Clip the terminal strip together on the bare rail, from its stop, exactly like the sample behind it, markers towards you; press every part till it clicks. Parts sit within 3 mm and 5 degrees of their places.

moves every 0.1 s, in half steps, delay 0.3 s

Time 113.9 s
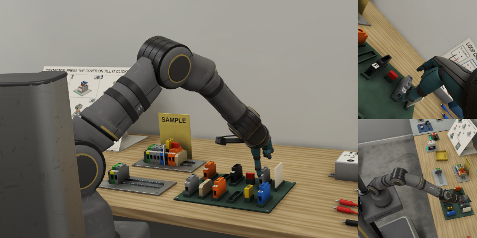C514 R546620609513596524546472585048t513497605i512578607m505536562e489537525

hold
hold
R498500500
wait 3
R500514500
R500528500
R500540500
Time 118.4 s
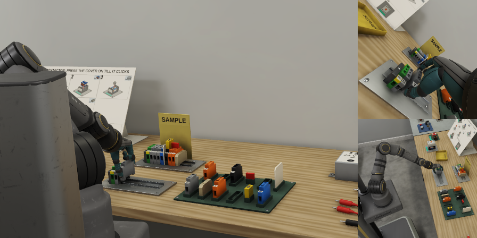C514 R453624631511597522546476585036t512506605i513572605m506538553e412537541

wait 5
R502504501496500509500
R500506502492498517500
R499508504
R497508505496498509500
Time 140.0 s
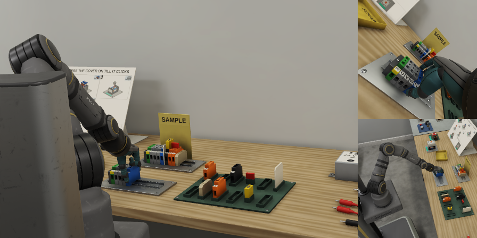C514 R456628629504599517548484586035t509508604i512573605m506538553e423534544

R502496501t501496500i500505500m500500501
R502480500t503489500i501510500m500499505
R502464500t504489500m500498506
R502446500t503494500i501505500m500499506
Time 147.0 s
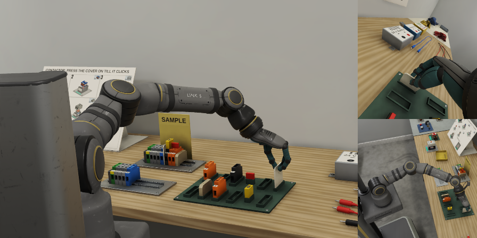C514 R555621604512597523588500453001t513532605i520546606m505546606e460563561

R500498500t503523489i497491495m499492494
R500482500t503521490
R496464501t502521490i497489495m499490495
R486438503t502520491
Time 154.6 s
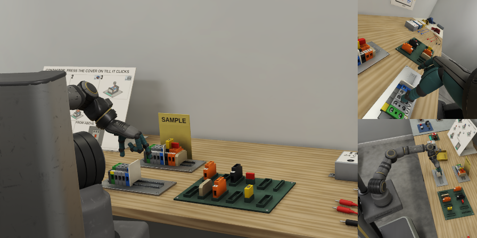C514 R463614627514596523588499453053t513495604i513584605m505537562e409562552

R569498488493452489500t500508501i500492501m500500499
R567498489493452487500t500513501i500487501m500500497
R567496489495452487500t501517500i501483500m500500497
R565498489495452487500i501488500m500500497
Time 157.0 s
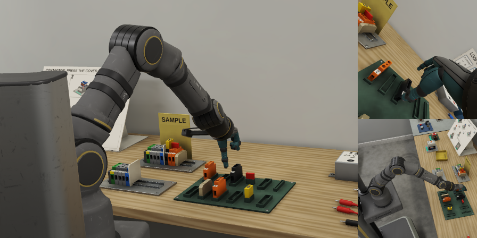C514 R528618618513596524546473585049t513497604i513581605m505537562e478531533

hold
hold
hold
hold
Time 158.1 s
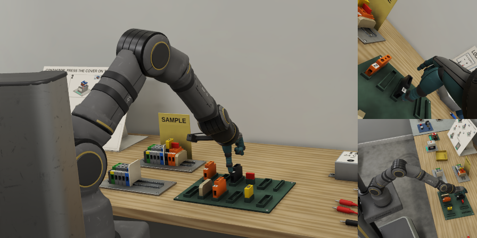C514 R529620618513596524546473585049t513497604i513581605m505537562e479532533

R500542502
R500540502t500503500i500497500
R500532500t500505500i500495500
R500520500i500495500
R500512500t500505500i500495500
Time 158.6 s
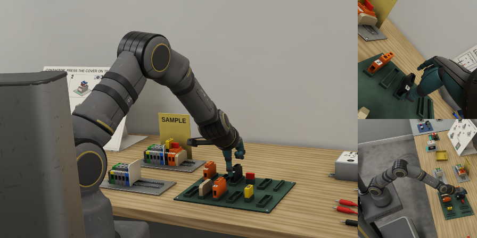C514 R529623618513596524546473585049t513497604i513581605m505537562e479534535

Rt500505500i500495500
Ri500495500
Rt499500500i500499500
Rt500507500i500492500m500500499
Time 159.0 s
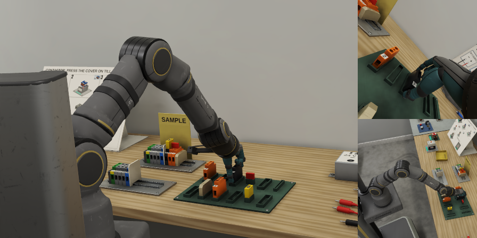C514 R529628618513596524546473585041t513502605i513575605m505537562e479537537

R500496500t501515500i501485500m500500497
R498478500t501520499i501480499
R492456502t501520499m500500497
R474428503t501521498i501481498m500500497
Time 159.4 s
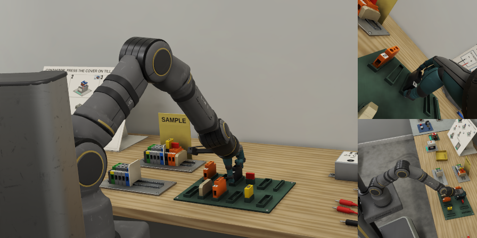C514 R529628618513596524546473585038t513504604i513573605m505537562e479537537

R450414507
R416426511m500500497
R390452514498500500500
R372486516497500503500
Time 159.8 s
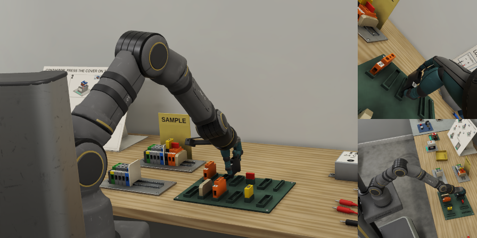C514 R526621618513596524546473585037t513505605i513571606m505537558e478533535

R366506518m500500498
R366520518
R366526518499500502500
R364528518m500501498
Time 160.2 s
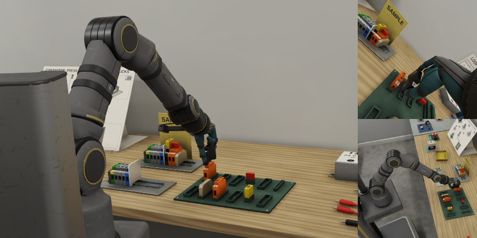C514 R506614621512597523546474585037t513505605i513571606m505537555e459524536

R364530518
R366530518498498500500
R374530516
R396528512
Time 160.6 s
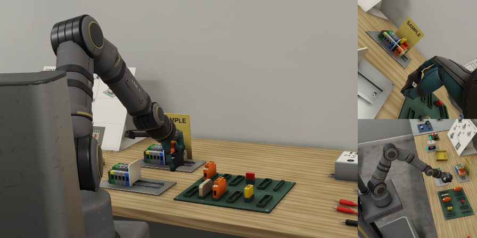C514 R483618624511597522547475585037t513505605i513571606m505538553e441525540

R422526510
R454520506
hold
R494506501
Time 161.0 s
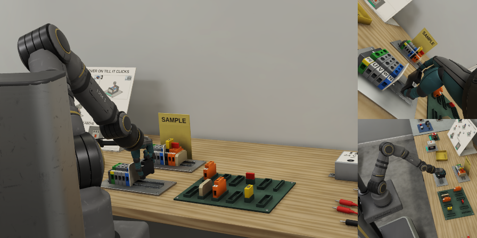C514 R466623626511597522546476585037t513505605i513571606m505538553e428528541

hold
hold
hold
R500502502496500507500
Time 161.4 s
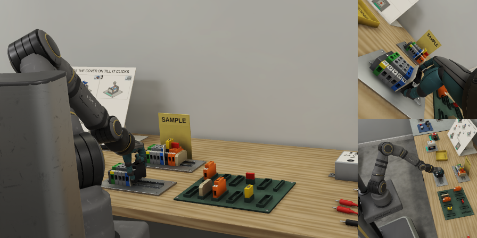C514 R462625626511597522546476585037t513505605i513571606m505538553e423531542

R501506504492502510500
R500508506492502510500
R497510505
R495508503
R493506504
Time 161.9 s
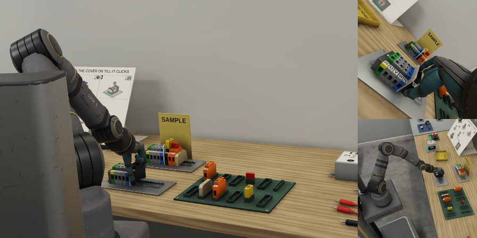C514 R461626627508598519547479586037t513505605i513571606m505538553e425531542

hold
R496502501
hold
hold
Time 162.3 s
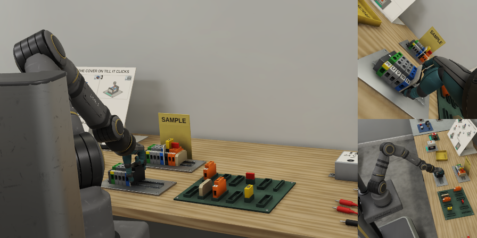C514 R461627627506598518548481586037t512505605i513571606m505538553e425532543

R498506500t505532494i503469493
R498512500t506545487i505457485
R496518501t507546486i506456484
R496522501t507547485i506456483
R494528501
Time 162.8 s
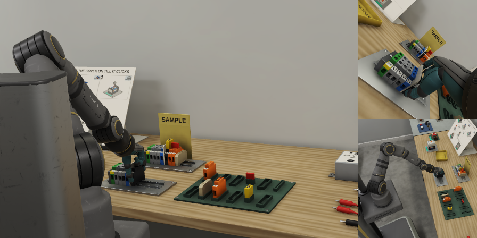C514 R460627627506598518548481586036t511506604i512571605m505538553e425532543

R494532501t506546485
hold
R497528503
hold
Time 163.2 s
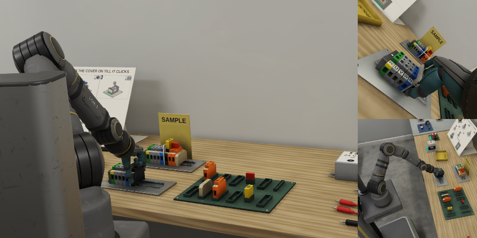C514 R460628627506598519548481586035t510508604i511572605m505538553e425533544

hold
R499516502
R501506504t505535492i505464492
R501502504t501512499i501487499
R500500502t500499500i500501500
Rt500499500i500502500
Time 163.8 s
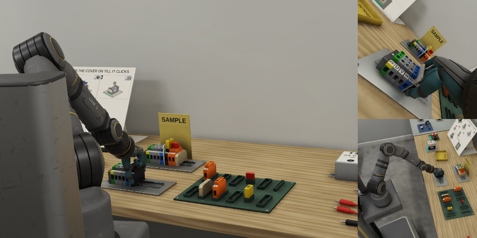C514 R460628627506598518548481586035t509508604i511572605m505538553e425533544

R500500502t500499500i500502500
Rt500499500i500502500
R504498499t501494499i500506500m500500502
R518494489t503489499i501511500m500499505
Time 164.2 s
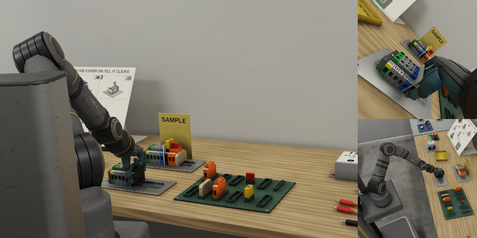C514 R460628627506598518548482586039t509505604i511574604m505538553e425532544

R538490478t503491500m500497507
R566484460502500500500t503496501i502503501m500499507
R589480446t502501501i501497501m500500505
R605476436503500497500
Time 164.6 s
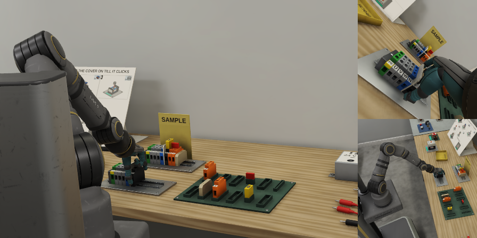C514 R461628627506598518548481586050t510497603i511583605m505537556e425532543

R613474432503500495500i500498500
R614474429503500495500t500501500
R616474429503500495500
R616474429503500495500e567478456
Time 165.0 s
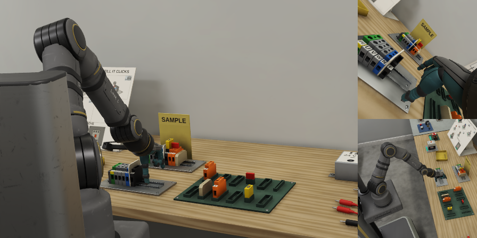C514 R478624617508598520547479586050t513496604i513581606m505537562e441524539

R616476429503500495500
R612480430501500496500
R609486433
R589496446
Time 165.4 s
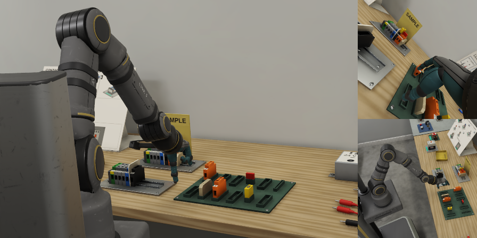C514 R497620605511597522547476585050t513497604i513582605m505537562e453520531

R566508460
R536512478
R518512489
hold
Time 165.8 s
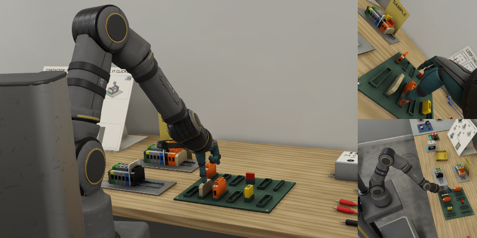C514 R513618595512597522546475585050t513497604i513582605m505537562e461520527

hold
hold
hold
R500500500502500500500
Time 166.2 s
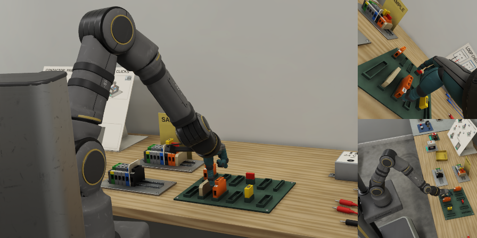C514 R515620594512597522546475585050t513497604i513582605m505537562e463520527

hold
hold
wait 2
R500514502
R500528502
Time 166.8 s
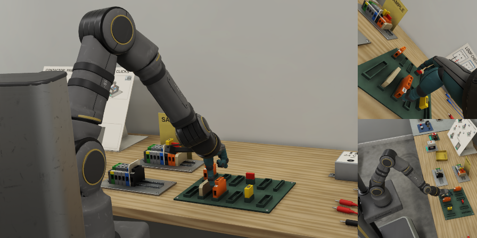C514 R515620594512597523546474585050t513497604i513582605m505537562e463520528

R500540502
R500540502t500503500i500497500
R500532502t500505500i500495500
R500522500t500505500i500495500
R500512500t500505500i500495500
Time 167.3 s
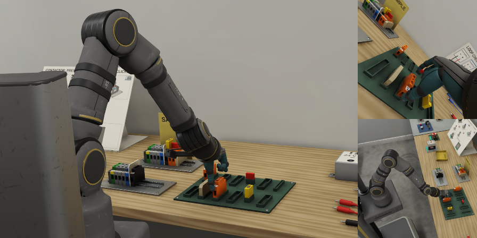C514 R515624594512597523546475585050t513497604i513582605m505537562e464523531

Rt500505500i500495500
Ri500495500
Rt500501500i500499500
Rt500506500i500493500
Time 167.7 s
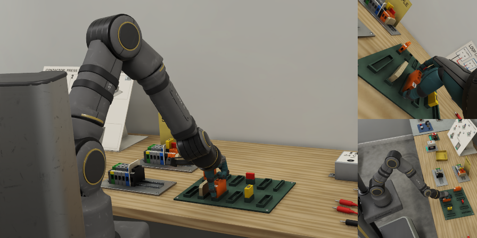C514 R515628594512597523546474585041t513503604i513576605m505537562e465525533

R500496500t501514500i501486500m500500498
R500482500t501520499i501480499m500500497
R499462502
R486438510t501521498i501481498m500500497
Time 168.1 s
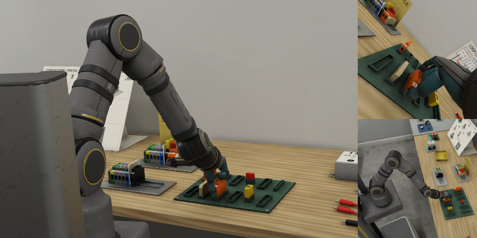C514 R515628594512597523546474585037t513505604i513573605m505537562e465525533

R466426521498498500500m500500497
R438440539
R413468553m500500497
R395494564499500502500
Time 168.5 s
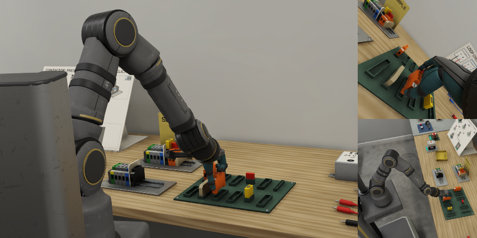C514 R513620595512597523546475585036t513505605i512571606m505537558e462520528

R389506568497500503500
R389510568i502481498m500500498
R389512568
R390512570499500502500
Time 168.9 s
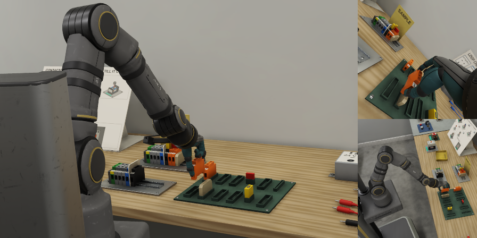C514 R498616605511597521546476586036t513505605i512571606m505537555e453519529

R390512570
R393514567m500501499
R400518561
R427526544500500500500
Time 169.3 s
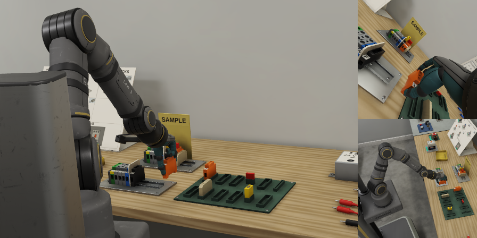C514 R479618616510598520546478586036t513505605i513571606m505537554e440522535

R456532528
R482530511
R495520503
hold
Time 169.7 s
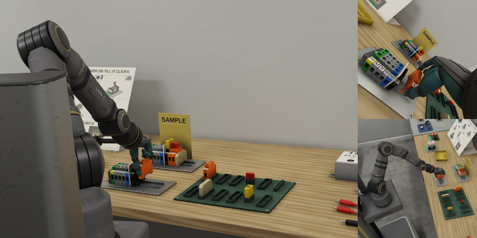C514 R466622624510598519546478586037t513505605i513571606m505538553e429527539

R500502500
hold
hold
R500502502498500507500
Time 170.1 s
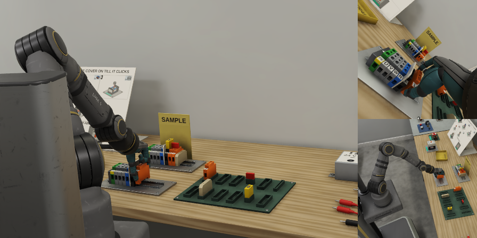C514 R464625625510598520546478586037t513505605i513571606m505538553e427530541

R501504504496500509500
R499506504496500509500
R497508503
R495508503
R495506503
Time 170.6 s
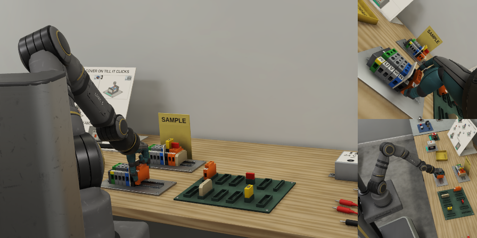C514 R464626625507598518547481586037t513505605i513571606m505538553e428529542

R497504503
hold
hold
hold
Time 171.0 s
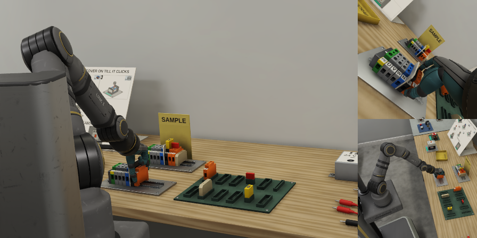C514 R463627626505598518547482586036t512506605i513572606m505538553e429530543

R498506500t503532494i503470494m500500501
R496512501t505545486i505457485
R496518501t505546485
R496522501t506546485i506456484
R494528501m500500499
R494532501t506545485e493518514
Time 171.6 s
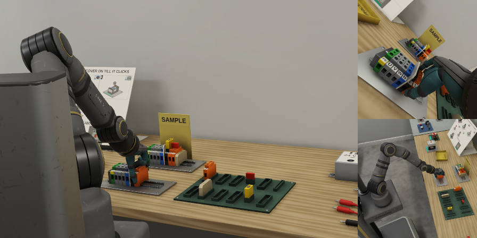C514 R463627626505598518547482586035t511507605i513571605m505538553e429530543

Re493518514
R497528503
hold
R497528503
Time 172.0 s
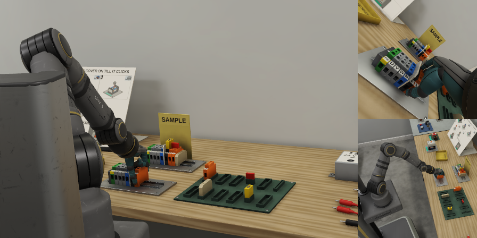C514 R462628626505598519547481586035t510508604i510572605m505538553e428531544

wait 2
R499516502
R500506502t505535492i506465492
R500502502498500500500t502512499i502487499
R500500502t500499500i499500500
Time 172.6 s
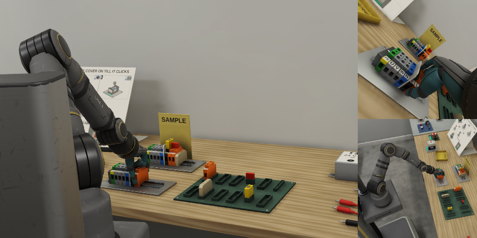C514 R462628626505598518547481586035t510508604i510572605m505538553e428531544

Rt499499500i498501500
R500500502t500499500i499502500
Rt500499500i500502500
R500494502t501494500i500506500m500500502
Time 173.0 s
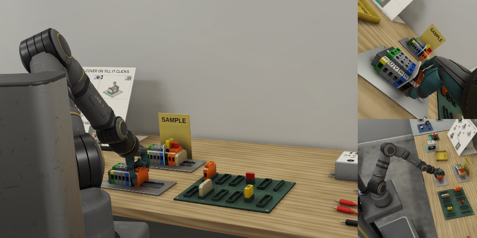C514 R463628626505598517547483586037t510506604i511573605m505538553e428531543

R500478500t502488499i501511500m500500505
R502454500t503491500i502508500m500500506
R508422498502500500500t502496500i502502500m500500505
R520402499503500497500t502501501m500500505
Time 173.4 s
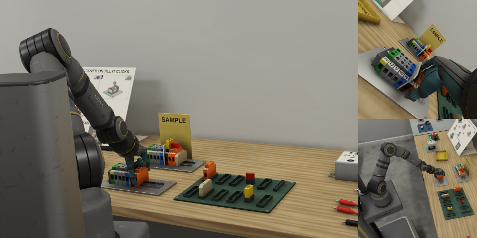C514 R462628626505598517547482586044t510502604i510578605m505538553e428531543

R554414501505500495500i501498500m500499504
R589444502504500493500
R621480504504500493500t500501500
R633504505506500492500t500501500
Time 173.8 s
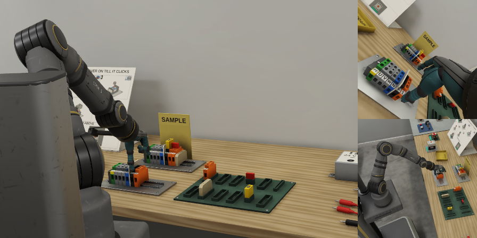C514 R465613626506598519547480586052t513495604i512582605m505537561e429525536

R637516504507500494500
R637522502507502494500
R635522503505502495500
R627524503505500495500
